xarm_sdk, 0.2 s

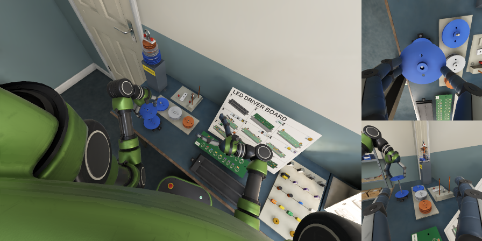R 418 -12 221, 53 85 0, 85 -53 0, 126, tips 0 -75 146, 12 74 147, -12 74 147. L 426 327 171, 0 1 -100, 86 -51 0, 78, tips 0 48 145, 12 -48 146, -12 -47 146. Camera 92 22 848, 43 15 -89, 33 -94 0
right.set_servo_cartesian([417.8, -11.6, 220.8, 94.3, -90.0, 143.7])
right.set_gripper_position(850)
right.move_thumb(0.0, -74.9, 145.6)
right.move_index(11.5, 73.7, 146.7)
right.move_middle(-11.5, 73.7, 146.7)
left.set_servo_cartesian([426.1, 327.5, 170.5, -179.8, -0.3, 59.3])
left.set_gripper_position(525)
left.move_thumb(0.0, 47.5, 145.2)
left.move_index(11.5, -47.5, 146.3)
left.move_middle(-11.5, -47.3, 146.3)

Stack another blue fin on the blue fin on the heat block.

right.set_servo_cartesian([417.8, -11.5, 220.8, 2.1, -90.0, 235.9])
right.move_thumb(0.0, -74.8, 145.6)
right.move_index(11.5, 73.6, 146.8)
right.move_middle(-11.5, 73.6, 146.8)
left.set_servo_cartesian([426.1, 327.5, 150.1, -179.9, -0.3, 59.3])
left.set_gripper_position(422)
left.move_thumb(0.0, 39.5, 145.2)
left.move_index(11.5, -39.7, 146.3)
left.move_middle(-11.5, -40.6, 146.3)
